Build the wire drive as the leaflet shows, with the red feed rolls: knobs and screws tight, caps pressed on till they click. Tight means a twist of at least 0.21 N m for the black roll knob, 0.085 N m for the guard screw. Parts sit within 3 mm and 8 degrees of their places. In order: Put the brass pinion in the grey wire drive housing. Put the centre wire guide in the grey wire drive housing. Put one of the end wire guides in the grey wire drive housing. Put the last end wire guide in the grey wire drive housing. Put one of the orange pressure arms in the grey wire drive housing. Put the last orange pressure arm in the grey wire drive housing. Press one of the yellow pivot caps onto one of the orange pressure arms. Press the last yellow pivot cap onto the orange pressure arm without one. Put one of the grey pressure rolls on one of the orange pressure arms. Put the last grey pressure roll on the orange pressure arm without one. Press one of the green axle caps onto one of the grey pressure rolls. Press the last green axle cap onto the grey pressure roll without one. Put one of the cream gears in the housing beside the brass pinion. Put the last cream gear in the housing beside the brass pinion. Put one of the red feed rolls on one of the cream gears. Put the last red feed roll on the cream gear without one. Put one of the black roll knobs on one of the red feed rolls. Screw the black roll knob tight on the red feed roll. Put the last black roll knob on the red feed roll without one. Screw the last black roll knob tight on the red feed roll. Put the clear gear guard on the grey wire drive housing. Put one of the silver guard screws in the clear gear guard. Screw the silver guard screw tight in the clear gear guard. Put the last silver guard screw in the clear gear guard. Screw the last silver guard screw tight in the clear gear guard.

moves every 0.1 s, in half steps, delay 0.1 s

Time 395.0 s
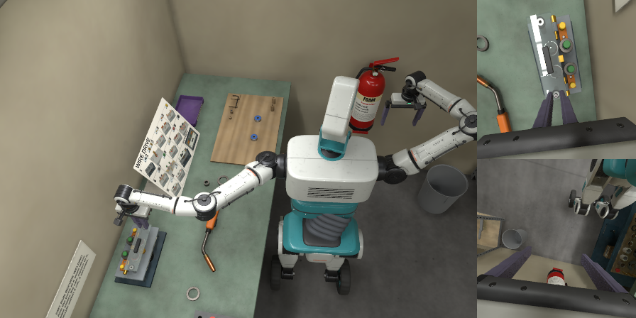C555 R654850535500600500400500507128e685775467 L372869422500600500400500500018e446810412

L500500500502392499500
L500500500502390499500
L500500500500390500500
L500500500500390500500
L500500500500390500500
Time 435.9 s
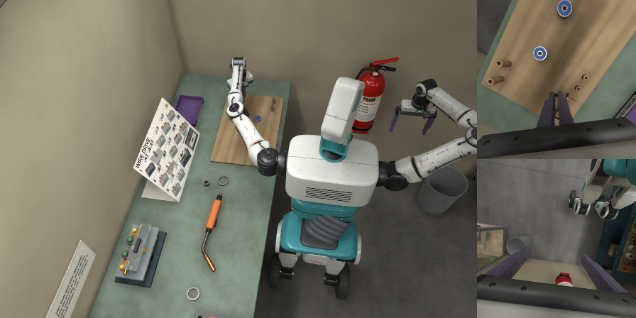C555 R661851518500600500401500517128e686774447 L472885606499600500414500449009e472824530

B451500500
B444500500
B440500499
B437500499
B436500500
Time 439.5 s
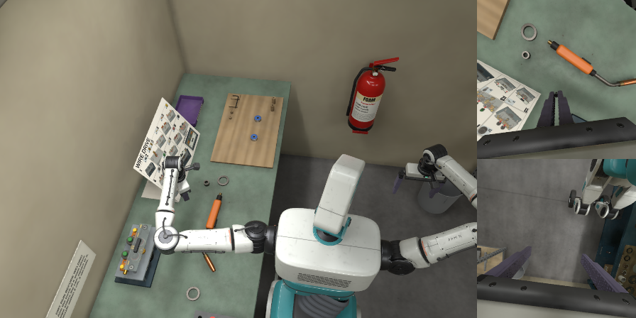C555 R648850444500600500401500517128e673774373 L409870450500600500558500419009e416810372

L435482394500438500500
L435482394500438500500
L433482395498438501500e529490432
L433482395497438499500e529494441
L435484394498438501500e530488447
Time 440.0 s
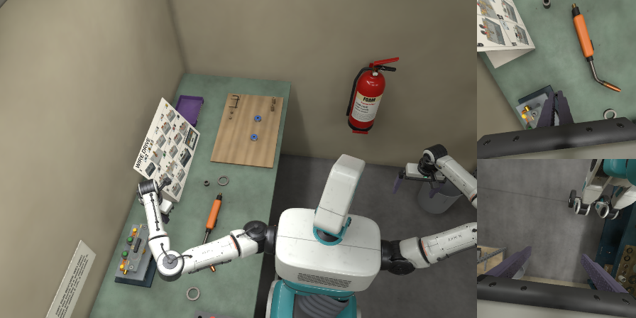C555 R648851443500600500401500517128e673774373 L389864417501600500596500473009e424806351

L435484394498438501500e529486455
L433482395498438501500e524492466
L433482395498438501500
L436484397498440501500
L445498411499448503500
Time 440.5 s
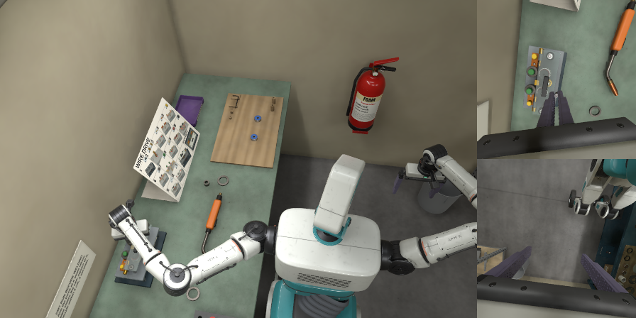C555 R648850443500600500401500517128e673774373 L371859387501600500595499532009e430803342

L457514430499458503500
L474526461498476501500
L489532487
L497522499
hold
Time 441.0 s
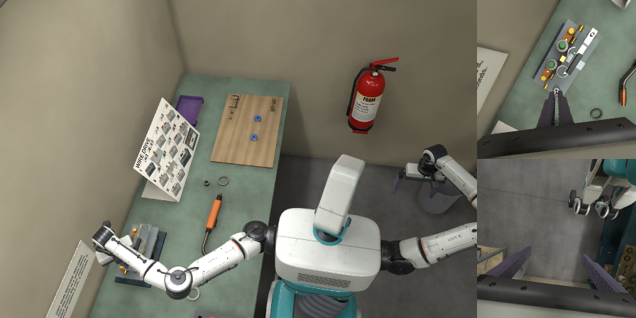C555 R648850444500600500401500517128e673774373 L365865377500600500586500551009e430805341

hold
L499500503
L500502504
L501504502
L500506500
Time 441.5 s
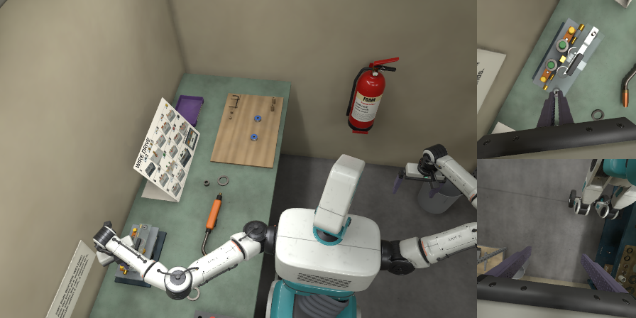C555 R648850444500600500401500517128e673774373 L365866378500600500586500551009e430805341

L500506500
hold
hold
L500500500
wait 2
L500508500
L500514500
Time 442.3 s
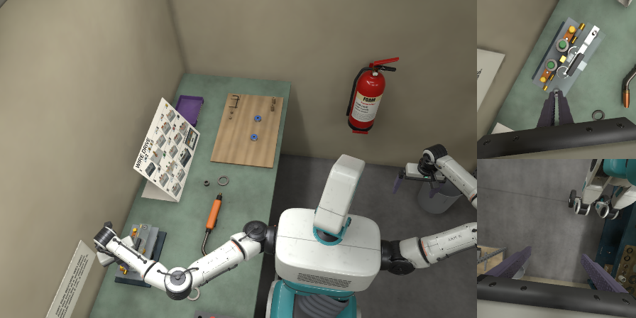C555 R648850444500600500401500517128e673774373 L365867378500600500586500551009e430806341

L501512502
L501508502
hold
hold
L498502501500546500500
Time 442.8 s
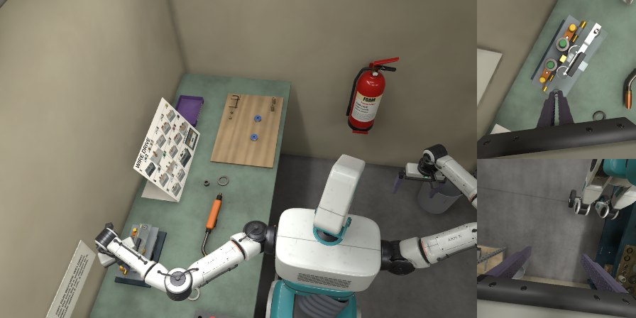C555 R648850444500600500401500517128e673774373 L365869377500600500586500551009e430807341

L498502501500594500500
L498502501502608499500
L498502501502610499500
L498502501500610500500
L499502503500610500500
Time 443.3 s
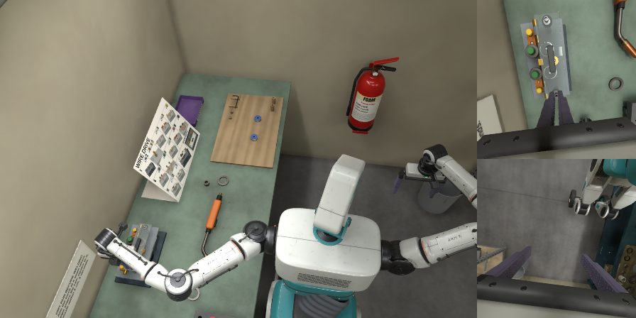C555 R648850443500600500401500517128e673774373 L365869377500600500590500456009e430809341

L499502503500610500500
L499502503500610500500
L501502502500610500500
L501502502502610499500
L501502502502610499500
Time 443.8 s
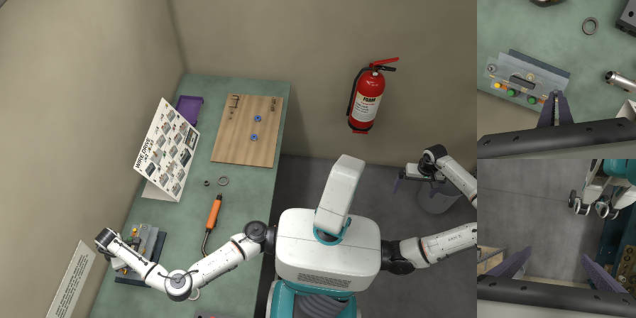C555 R648850443500600500401500517128e673774373 L365869378500600500506500400009e429811341

L501504502500610500500
L501504502500610500500
L501504502500610500500
L501504502500610500500
L501504502500610500500
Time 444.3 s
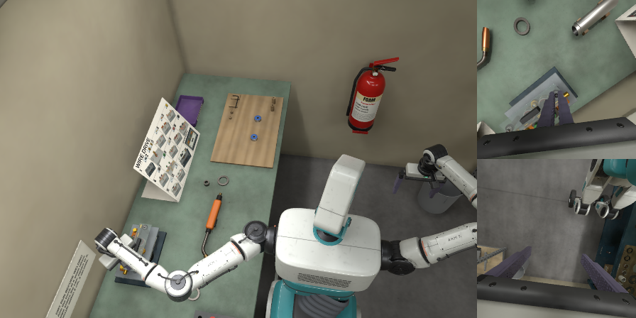C555 R648850444500600500401500517128e673774373 L365869378500600500422500437009e429812341

L500504500500610500500
L500504500500612500500
L500504500500610500500
L500504500500610500500
L500504500500610500500
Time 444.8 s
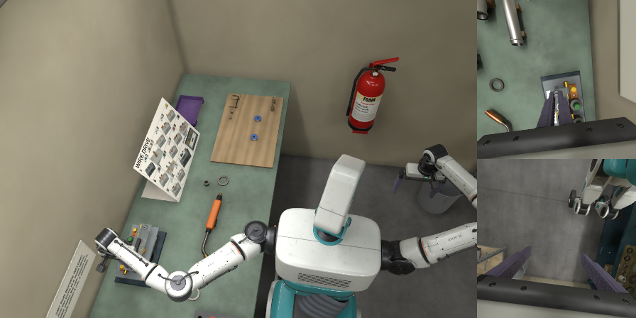C555 R648850443500600500401500517128e673774373 L365869378500600500407500537009e429813341

L500504500500610500500
L500504500500610500500
L500504500500610500500
L500504500500610500500
L500504500500602500500
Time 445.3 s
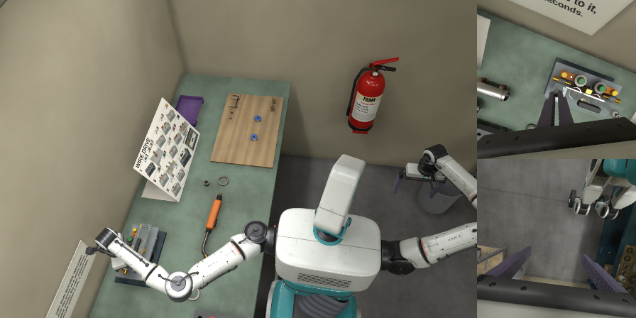C555 R648850443500600500401500517128e673774373 L365869378500600500487500599009e429813341

L500504500502564499500
hold
hold
L498504501500500500500
L498504501500500500515
L500504500500500500510
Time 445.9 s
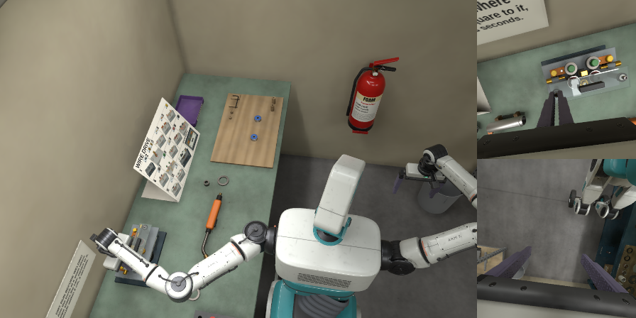C555 R648850443500600500401500517128e673774373 L365869378500600500526500597009e429814341

hold
hold
hold
hold
L500498500500490500500
L498498501500452500500
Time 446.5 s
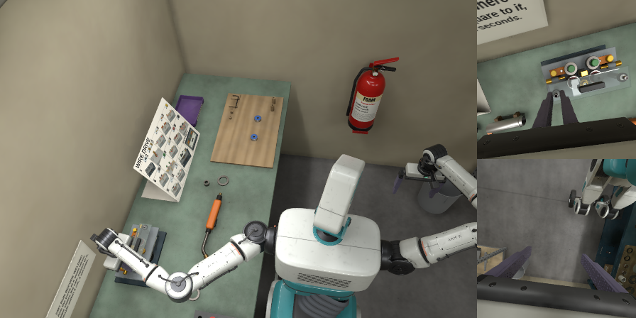C555 R648850444500600500401500517128e673774373 L365870378500600500525500597019e429814340

L498496501500412500500
L498498501500394500500
L500500500500390500500
L500500500500390500500
L500500500500390500500
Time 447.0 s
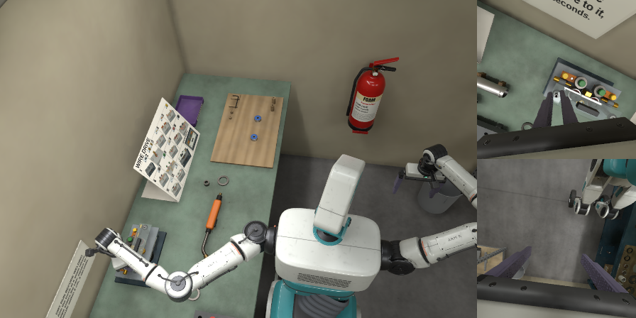C555 R648850444500600500401500517128e673774373 L365869378500600500433500574019e429813341

L500500500500390500500
L500500500500392500500
L499500498500392500500
L499500498500390500500
L500500500500390500500
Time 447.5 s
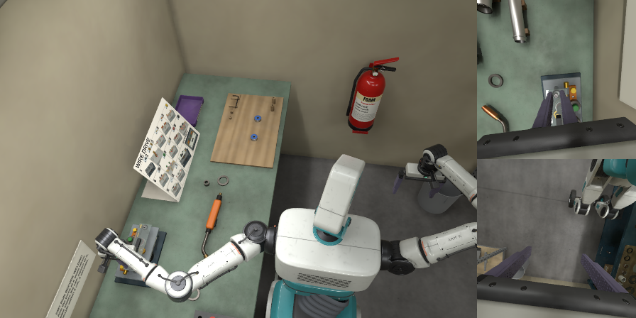C555 R648850444500600500401500517128e673774373 L365869378500600500402500478019e429812340

L500500500499390498500
L500500500499390498500
L500500500500390500500
L501500502500390500500
L502500499500392500500
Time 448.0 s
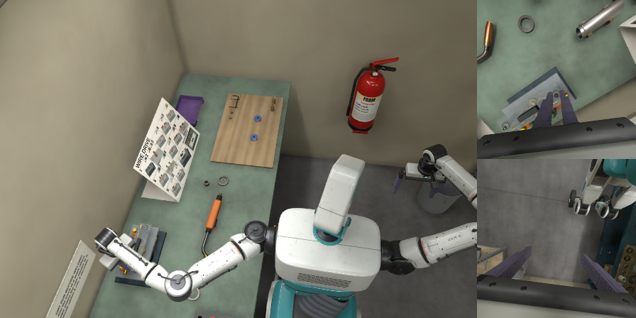C555 R648850444500600500401500517128e673774373 L365869378500600500462500408019e429811341

L500500500500392500500
L500500500500390500500
L500500500500390500500
L500500500500390500500
L500500500500390500500
